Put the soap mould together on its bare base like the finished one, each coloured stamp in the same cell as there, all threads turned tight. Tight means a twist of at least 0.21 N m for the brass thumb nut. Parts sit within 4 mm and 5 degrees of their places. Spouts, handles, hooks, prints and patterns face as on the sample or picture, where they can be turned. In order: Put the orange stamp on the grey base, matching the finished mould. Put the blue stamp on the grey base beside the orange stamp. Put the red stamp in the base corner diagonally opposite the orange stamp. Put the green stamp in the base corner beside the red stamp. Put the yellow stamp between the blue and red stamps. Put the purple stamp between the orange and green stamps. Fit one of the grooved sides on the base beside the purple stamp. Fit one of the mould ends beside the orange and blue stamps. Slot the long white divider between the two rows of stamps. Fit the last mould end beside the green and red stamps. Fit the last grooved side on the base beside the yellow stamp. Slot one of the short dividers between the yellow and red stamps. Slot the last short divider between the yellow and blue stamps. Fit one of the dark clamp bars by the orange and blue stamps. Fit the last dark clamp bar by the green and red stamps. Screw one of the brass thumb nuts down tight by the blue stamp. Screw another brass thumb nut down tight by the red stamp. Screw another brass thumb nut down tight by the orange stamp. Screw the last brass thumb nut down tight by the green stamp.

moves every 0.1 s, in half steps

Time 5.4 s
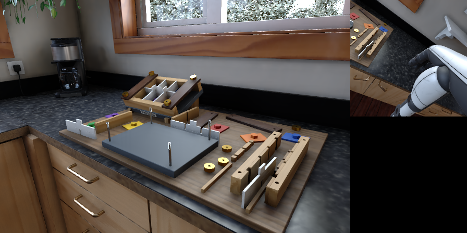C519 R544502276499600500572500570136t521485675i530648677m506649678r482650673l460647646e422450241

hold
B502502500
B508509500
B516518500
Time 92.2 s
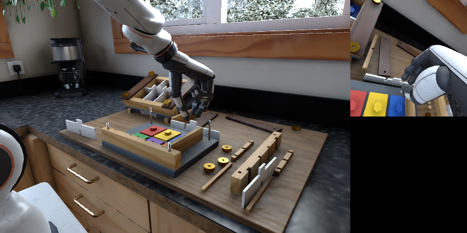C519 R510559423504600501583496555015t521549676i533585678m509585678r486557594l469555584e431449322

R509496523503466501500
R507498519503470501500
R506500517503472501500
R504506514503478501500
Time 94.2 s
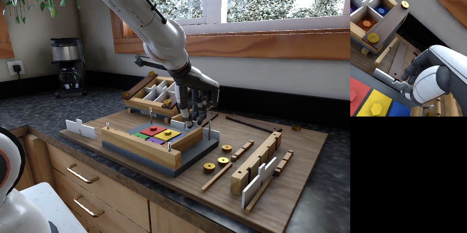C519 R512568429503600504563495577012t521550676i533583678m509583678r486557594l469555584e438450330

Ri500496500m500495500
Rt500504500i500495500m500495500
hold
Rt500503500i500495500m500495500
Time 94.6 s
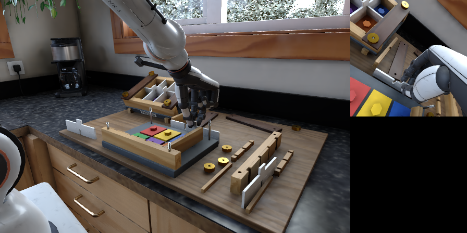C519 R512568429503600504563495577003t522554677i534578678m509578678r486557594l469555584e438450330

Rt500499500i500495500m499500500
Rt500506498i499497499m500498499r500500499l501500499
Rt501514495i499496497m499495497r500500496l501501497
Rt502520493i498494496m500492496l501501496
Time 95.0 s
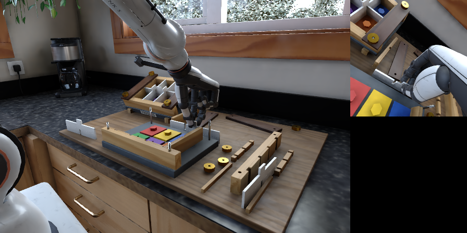C519 R512568429503600504563495577001t521555676i533577678m509577678r486557592l470556582e438450330

R499494498r500500496l501501496
R499484498t502517494i498492497r500500496l501501496
R501466497m499492496r500500496
R501446497r500501496l500501497
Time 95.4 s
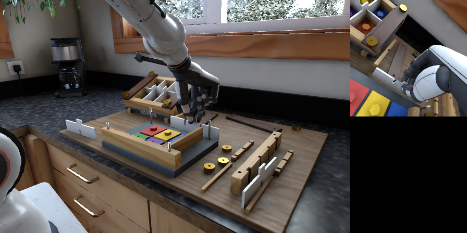C519 R512564429503600504563495577000t522556676i533577677m509577677r486557587l470557578e436450328

R499430498r500501496l500501497
R496426498
R490428492r500501496l500501497
R479434485
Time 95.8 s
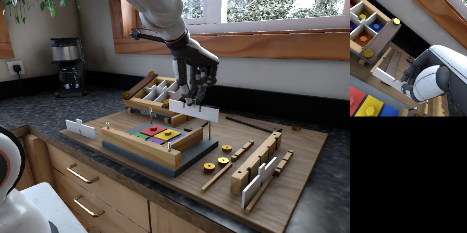C519 R511549428503600505563494577000t522556676i533577677m509577677r486558582l470558574e431449322

R463448474
R445472464r499502498l500501498
R427496454
R418518447
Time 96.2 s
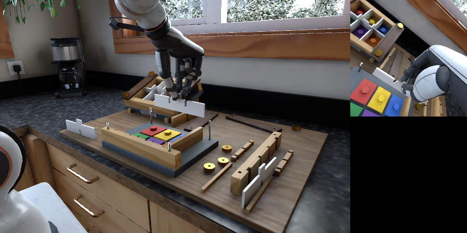C519 R498544420504600505563494577000t522556676i533577677m509577677r486560580l469559572e422450310

R422528450r500502499
R437528459
R456526471
R476524484
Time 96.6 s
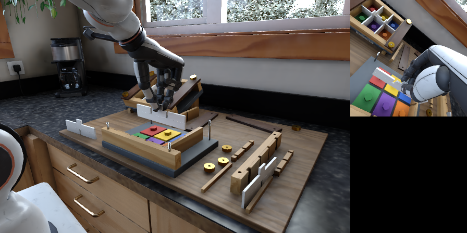C519 R486550412504600505563494577000t522556676i533577677m509577677r486561580l469559572e415453298

R490518495
R497508499
hold
hold
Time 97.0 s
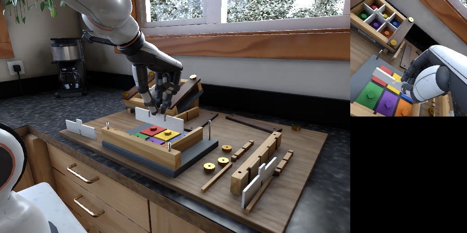C519 R485551412503600504563495577000t522556676i533577677m509577677r486562580l469559572e415453297

R500504500500498500500
R498508501501496497500
R499512498
R499510498
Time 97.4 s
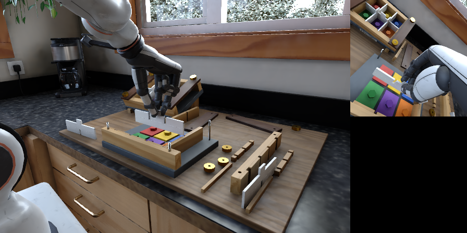C519 R485553412504600504562494578000t522556676i533577677m509577677r486562580l469559572e416453298

R502510499
R500508500
hold
hold
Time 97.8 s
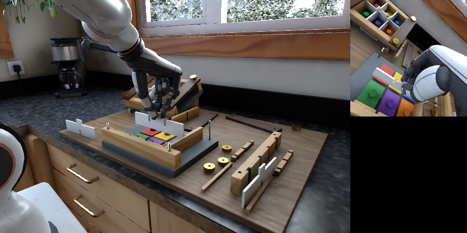C519 R485555412504600505562494578000t522556676i533577677m509577677r486562580l469559572e416453298

hold
R502506499
R502516499
R501524497
R501528497
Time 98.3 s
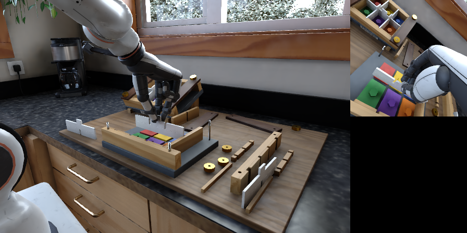C519 R485558412504600504562494578000t522556676i533577677m509577677r486562580l469559572e417452300

R500524500
R500520500
R499516498
R501512497
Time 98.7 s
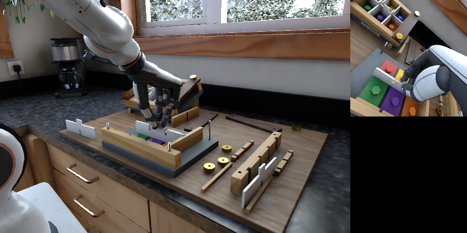C519 R485563412504600504562494578000t522556676i533577677m509577677r486562580l469559572e418452302

R502506499
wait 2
Rt501512496i499494498m500494497
Rt500504499i500498499m500498499
Rt500499500i500501500m500501500
Rt500499500i500501500m500501500
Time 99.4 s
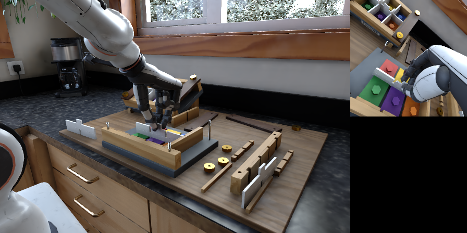C519 R485564412504600505562494578003t522554676i534578678m509578677r486562580l469559572e418451303

Rt500498500i500502500m500502500
Rt500498500i500502500m500502500
Ri500502500m500502500
Ri500502500m500503500r500499501l500499501
R502496499t500499500i500502500r500497504l501498505
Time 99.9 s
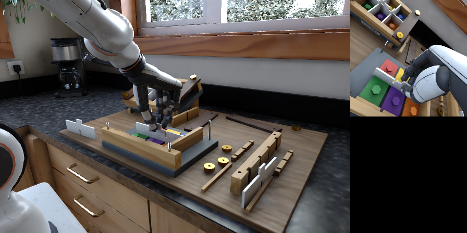C519 R485564412504600504562494578008t521552676i534581678m509581677r486561580l469559572e419451303

R502488499t500498500m500502500r500495506l500498504
R500478500502502499500t500496500i500504500m500503500r500498509l501498508
R501468506503510501500t500493500i500506500m500506500r500499506l500499505
R504462514503520505500r500500504
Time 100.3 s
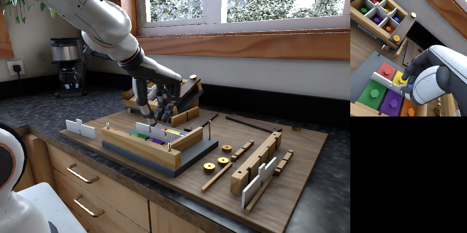C519 R485559413504600506566493575018t521547676i534586677m509586677r486557589l469556580e418452301

R508472524505530508500r500500503l501500502
R508488528508538509500t500499501r500500503l501500502
R509498530510540508500r500500503l501500502
R510500531512544509500r500500503l500500502
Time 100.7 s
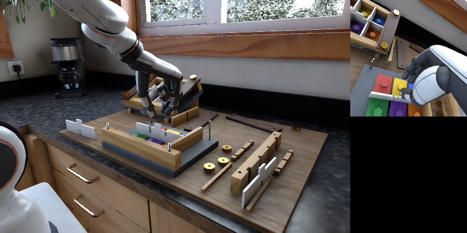C519 R487556420500599512584494553022t521545677i534588678m509588677r486557593l470556583e421451304

R509502534514548508500
R508504535516552507500r500500501l500499502
R507504538518556506500l501499501
R507504542519558505500
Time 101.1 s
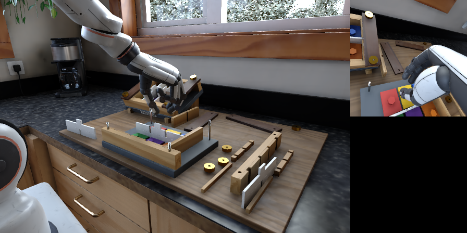C519 R489557428502597523599494515022t521545677i534588678m509588677r486557594l470555585e427449314

R507504542520558502500
R507506542520560502500
R505506542519560500500
R503506543520560497500
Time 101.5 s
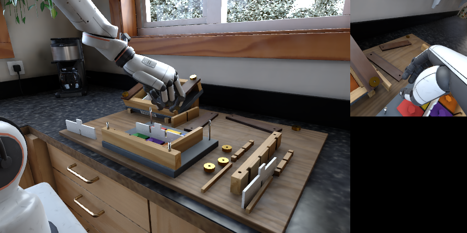C519 R491557438515593534595495469022t521545677i534588678m509588677r486557594l470555585e431450331

R503508543519558493500
R504514537515550493500
R503522531511542495500
R503524520508526497500
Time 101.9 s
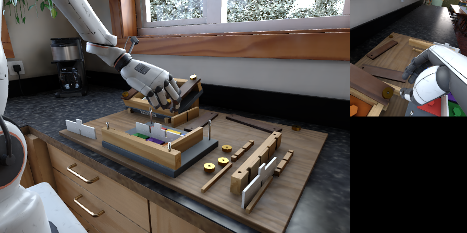C519 R492561447532588534578496437022t521545677i534588678m509588677r486557594l470555585e433455351

R501522506503510498500
R501514497502502499500
hold
hold
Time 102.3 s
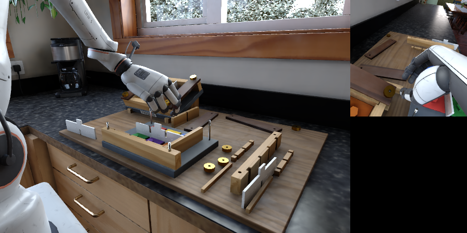C519 R493564447534588534576496435022t521545677i534588678m509588677r486557594l470555585e433457355

hold
R504506502
R509516506
R511528510
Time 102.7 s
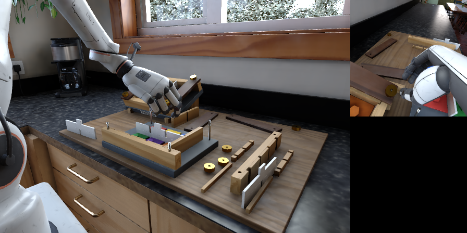C519 R494566448534588534576496435022t521545677i534588678m509588677r486557594l470555585e433458357

R514534510
R514532510
R512528509
R510518505
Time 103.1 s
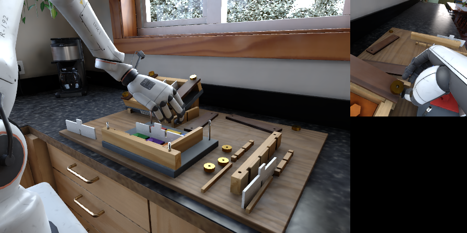C519 R496573451534588534576496435022t521545677i534588678m509588677r486557594l470555585e435461362

R507512503
R503504501
Rt500504500i500499501m500498501
Rt500506500i500497501m500496501
